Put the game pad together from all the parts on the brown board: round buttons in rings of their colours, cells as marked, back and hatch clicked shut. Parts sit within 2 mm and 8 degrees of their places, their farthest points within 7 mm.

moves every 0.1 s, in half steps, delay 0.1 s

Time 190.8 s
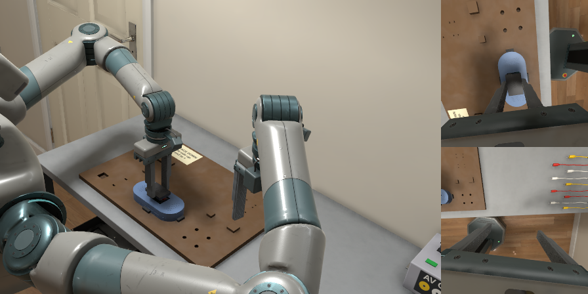C532 R533670437500600500558500419128e529631357 L474722536500600500431500427041e419640599

L498498499
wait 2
L497498500
hold
L497504500
L497508500
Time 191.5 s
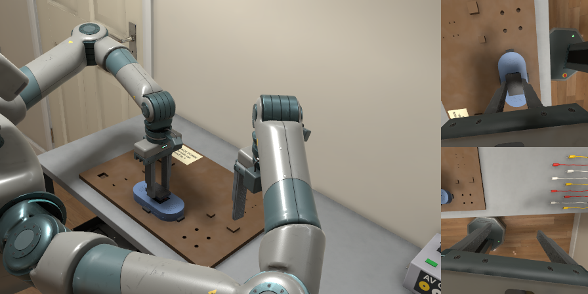C532 R533670437500600500558500419128e529631357 L474722535500600500431500427041e419640599

L497514500
L497514500
L497514500
L497510500
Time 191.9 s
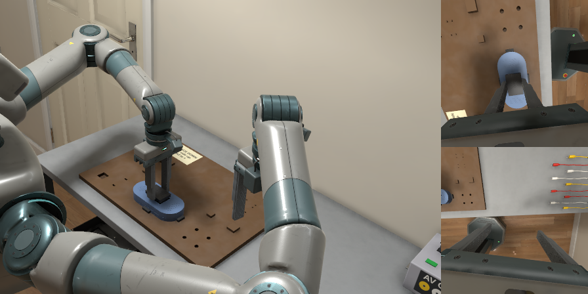C532 R533670437500600500558500419128e529631357 L474724535500600500431500427041e419642599

hold
L497502500
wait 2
L497506500
L497512500
L497518500
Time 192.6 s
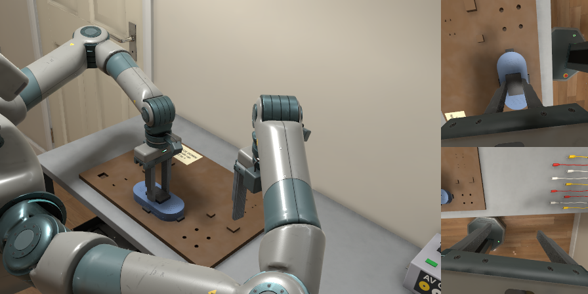C532 R533670437500600500558500419128e529631357 L474725535500600500431500427041e419643599

L497526500
L497532500
L497536500
L497536500
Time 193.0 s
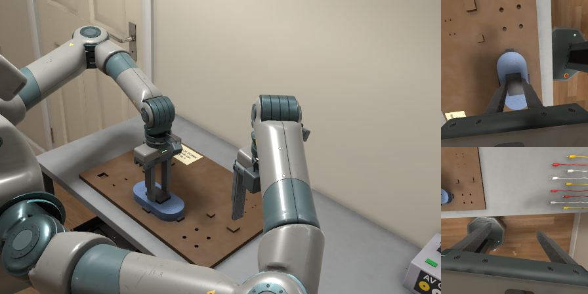C532 R533670436500600500558500419128e529631357 L474725535500600500431500427041e420643599

L497534500
L497526500
L497516500
L497508500e501500498
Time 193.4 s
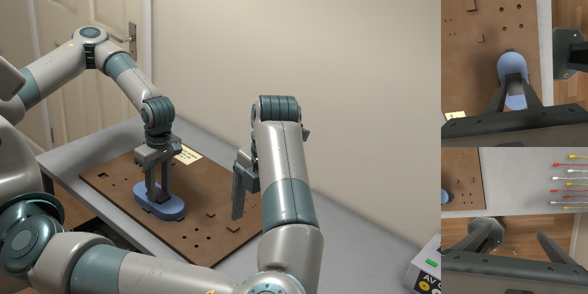C532 R533670437500600500558500419128e530631357 L474725535500600500431500427041e420643599

L497500500
hold
L497498500
hold
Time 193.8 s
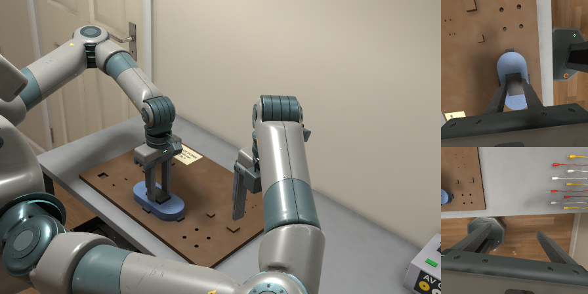C532 R533670437500600500558500419128e529631357 L474725535500600500431500427041e419642598

hold
L496500499500500500510
L496500499500500500509
hold
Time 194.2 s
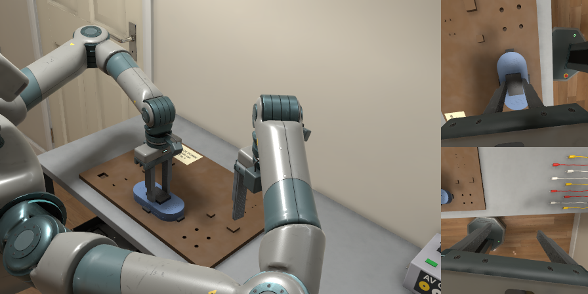C532 R533670437500600500558500419128e529631357 L474725535500600500431500427050e419642599

L497498500
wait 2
L499492502
L499484502
L497470500
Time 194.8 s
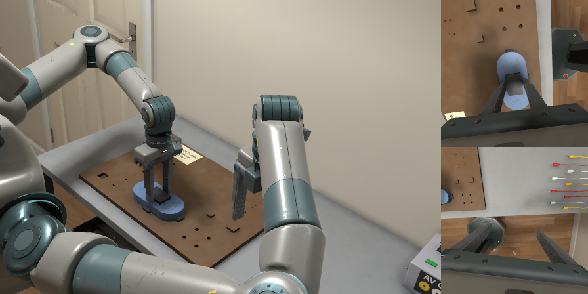C532 R533670437500600500558500419128e529631357 L474725535500600500431500427050e419642599

L493458502
L482440506
L468426510
L449416517
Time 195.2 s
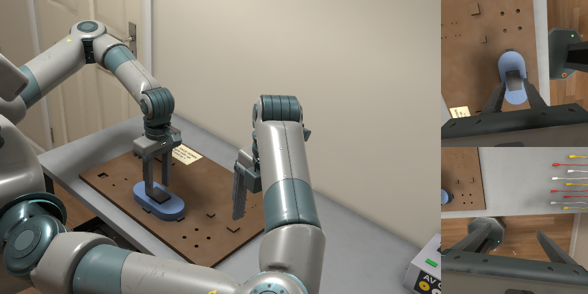C532 R533670437500600500558500419128e529631357 L473718536500600500431500427050e418639599

L435414521e429446519
L434426522e430456517
L442442519
L457462513
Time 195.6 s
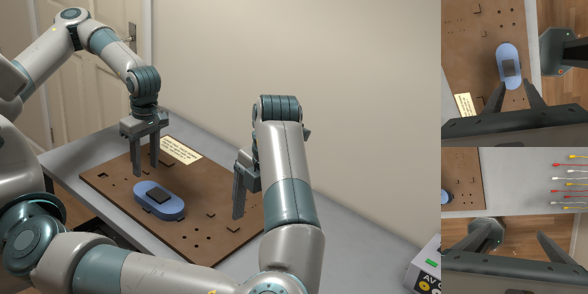C532 R533670437500600500558500419128e529631357 L464705539501600500431500427050e408631601

L474478509
hold
L492496501
hold
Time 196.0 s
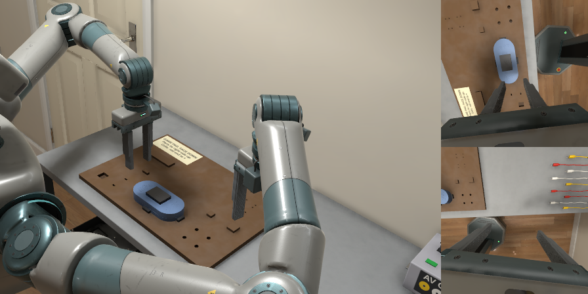C532 R533670437500600500558500419128e529631357 L460702540500600500431500427050e402629603

hold
hold
hold
hold
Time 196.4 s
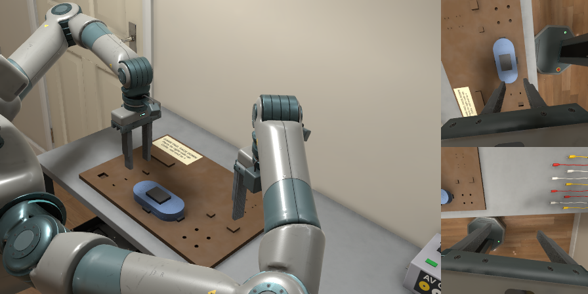C532 R533670437500600500558500419128e529631357 L460702540500600500431500427050e402629603

hold
hold
hold
hold
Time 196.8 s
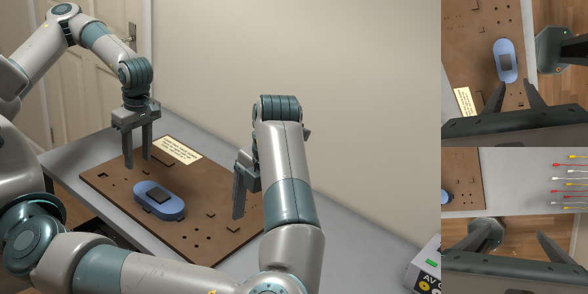C532 R533670437500600500558500419128e529631357 L460702540500600500431500427050e402629603

done
